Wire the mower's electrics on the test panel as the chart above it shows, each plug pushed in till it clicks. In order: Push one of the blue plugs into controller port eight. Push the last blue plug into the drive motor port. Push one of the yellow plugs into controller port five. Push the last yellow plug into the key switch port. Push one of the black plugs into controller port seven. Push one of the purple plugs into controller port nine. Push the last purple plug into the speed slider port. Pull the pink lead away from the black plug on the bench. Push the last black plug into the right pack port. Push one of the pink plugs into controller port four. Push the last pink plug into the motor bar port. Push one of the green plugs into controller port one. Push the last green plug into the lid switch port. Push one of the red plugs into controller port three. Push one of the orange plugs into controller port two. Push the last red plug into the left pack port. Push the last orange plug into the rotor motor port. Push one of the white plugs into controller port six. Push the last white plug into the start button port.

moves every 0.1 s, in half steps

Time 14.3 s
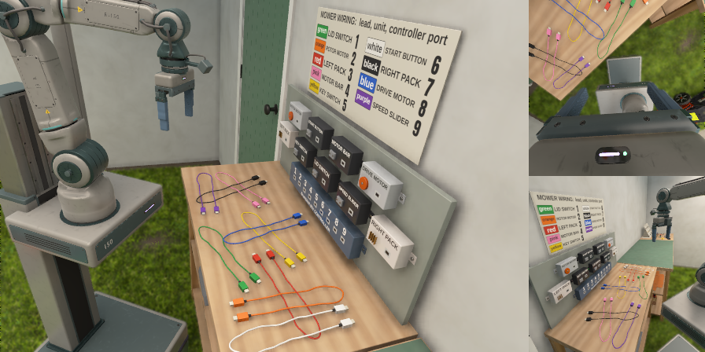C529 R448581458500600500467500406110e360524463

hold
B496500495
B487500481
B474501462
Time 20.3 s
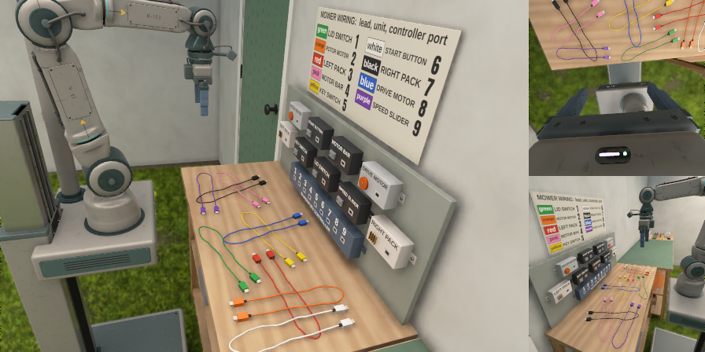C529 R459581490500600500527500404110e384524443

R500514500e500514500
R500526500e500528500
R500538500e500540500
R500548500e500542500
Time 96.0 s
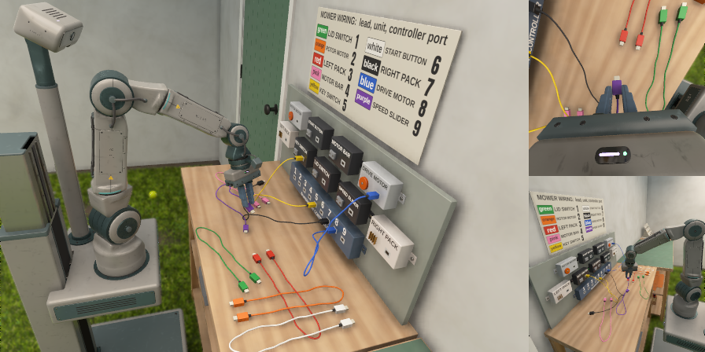C529 R499654474524596486433506426017e409564456

R545468411501432506500
R557474411493432495500
R569480415488432484500
R579488424487436474500
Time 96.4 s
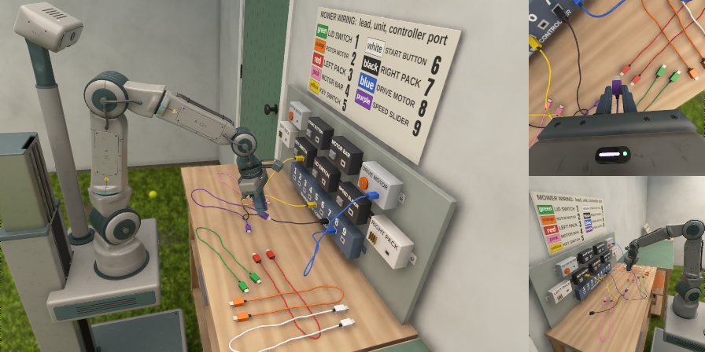C529 R511649456533594495475503403017e409564453

R586494435490440468500
R586502449493450465500
R584508463497458465500
R587514472499462467500
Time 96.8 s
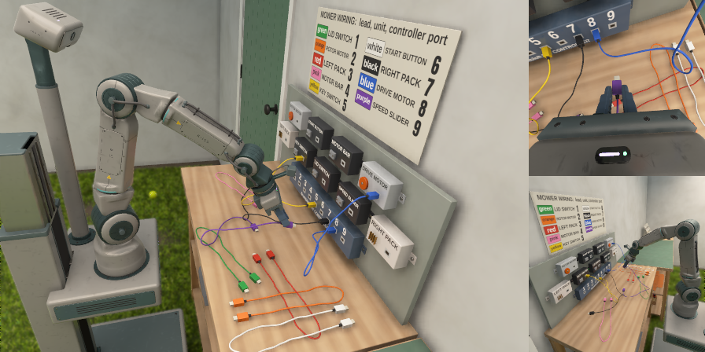C529 R528649447554584507510502400017e415565455

R598522481500466470500e582518504
R606534493502470472500e598528494
R607548503503480482500
R603558515
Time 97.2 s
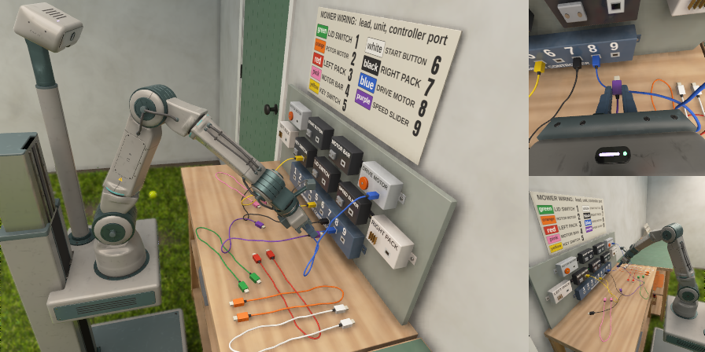C529 R549657445564575518527500404017e434571456

R582556520
R558546518
R529526512
R511512510
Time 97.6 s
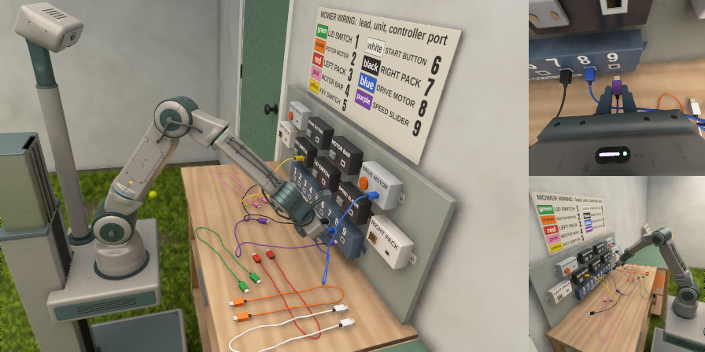C529 R560665448564575518528499404017e448577457

hold
hold
hold
hold
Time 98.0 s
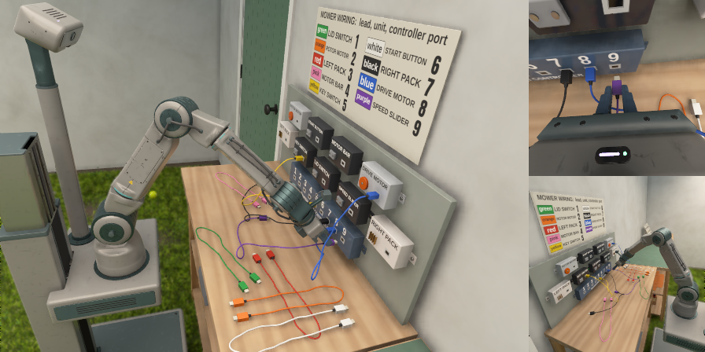C529 R560665448564575518528500404017e448577457

hold
hold
hold
hold
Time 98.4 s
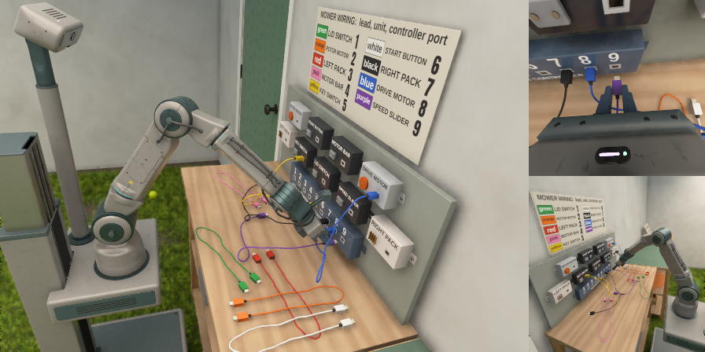C529 R560665448564575518528500404017e448577457

R502498500
R506494503
R508492503
R508492503
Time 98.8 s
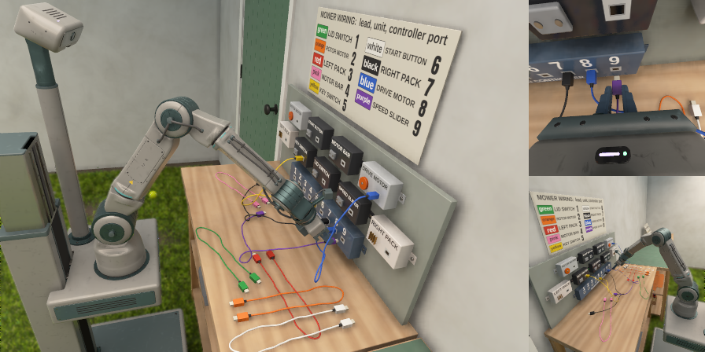C529 R561664449564575518528500404017e449578458

R510496503500500498500
R512498504
R512502504
R512504504
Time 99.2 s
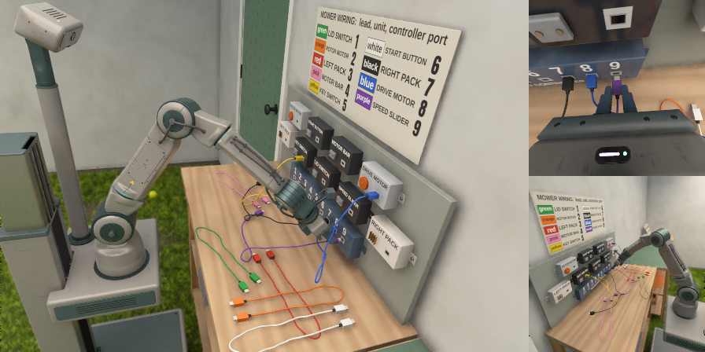C529 R563664449564574518527500404017e450578458

R512504504
R512502502
R510502503
R512502504
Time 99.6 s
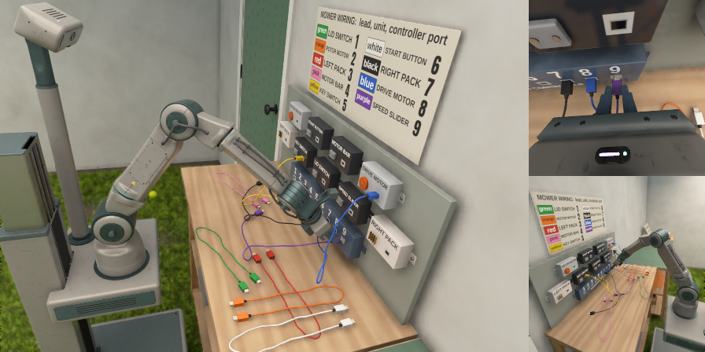C529 R565664450565574518527500404017e452580458

R512502504
R516502504
R520502505
R522502505500500498500
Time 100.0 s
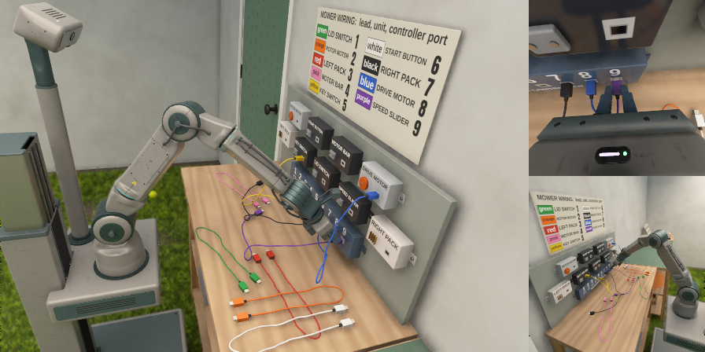C529 R566664450564575518528500404017e453581459

R521500507
R525500508
hold
hold
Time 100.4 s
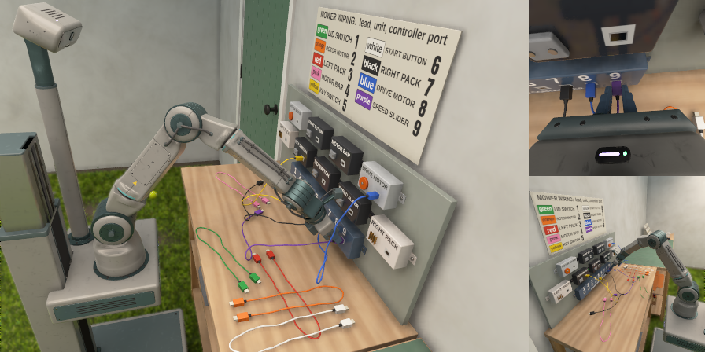C529 R568664450563575518528500404017e454582460

R514500504
R508500503
R506500503
hold
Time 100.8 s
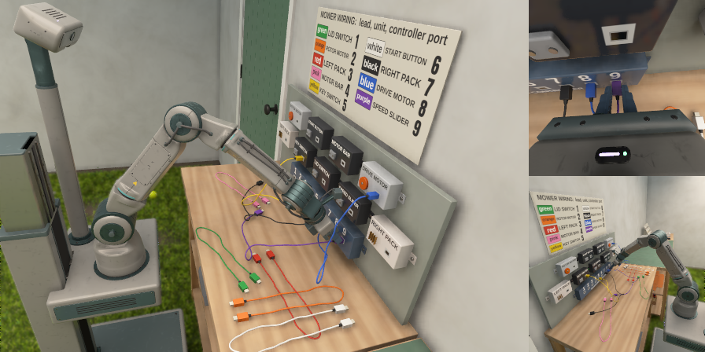C529 R568664450564575518528500404017e454581459

R506500503
hold
hold
R500500500500500500500
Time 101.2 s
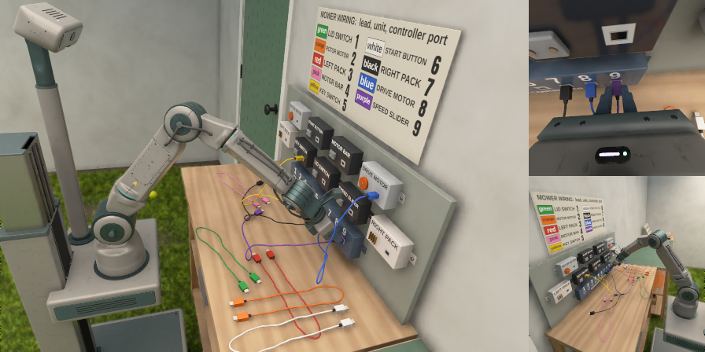C529 R568664450564575518528500404017e454581459

hold
hold
hold
R502500500500500500513
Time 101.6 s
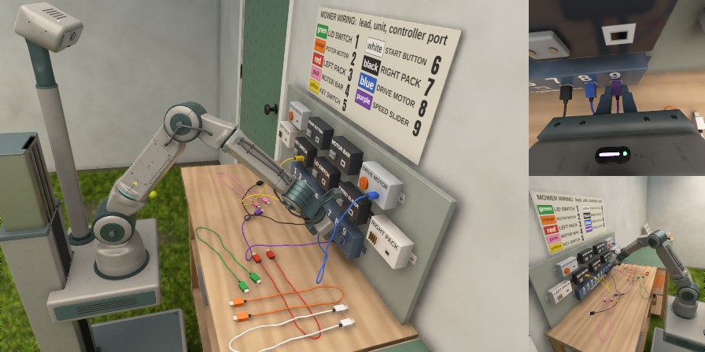C529 R568664450564575518528500404018e454581459

hold
hold
hold
R494498499
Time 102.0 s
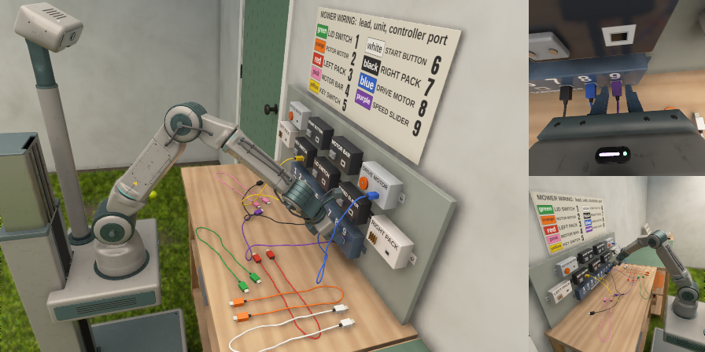C529 R568664450564575518528500404030e454581459

R478486495500500498500
R457468490
R432446482
R414432478
